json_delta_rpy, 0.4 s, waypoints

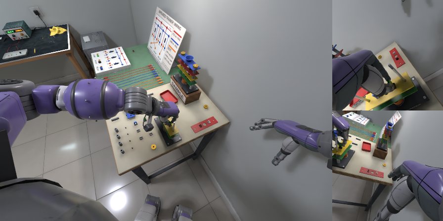R 328 -249 201, -8 16 -98, 91 42 0, 96, tips 15 -12 123, 21 106 124, 4 106 125, -13 107 122. L 369 80 120, 3 -3 -100, -68 73 -4, 0, tips 15 -36 124, 16 -60 125, 6 -44 63, -10 -42 56. Base. Camera 93 20 605, 56 16 -82, 27 -96 0

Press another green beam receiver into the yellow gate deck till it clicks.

{"right": {"position": {"x": 0.3, "y": -0.2, "z": -0.7}, "rotation": {"roll": 0.0, "pitch": 0.2, "yaw": -0.1}, "thumb": {"thumb_x": -0.1, "thumb_y": 0.1, "thumb_z": 0.0}, "ring": {"ring_x": 0.0, "ring_y": -0.1, "ring_z": 0.0}}, "left": {"position": {"x": 1.6, "y": 3.6, "z": -7.4}, "rotation": {"roll": -1.0, "pitch": -1.0, "yaw": -0.7}, "thumb": {"thumb_x": 1.9, "thumb_y": -16.8, "thumb_z": -6.4}, "index": {"index_x": 2.7, "index_y": 16.6, "index_z": -6.0}, "middle": {"middle_x": -0.1, "middle_y": 0.0, "middle_z": -0.1}, "ring": {"ring_x": 0.1, "ring_y": 0.8, "ring_z": 0.5}}, "base": {"forward": 0.1, "left": -0.3, "turn_left": 0.0}}
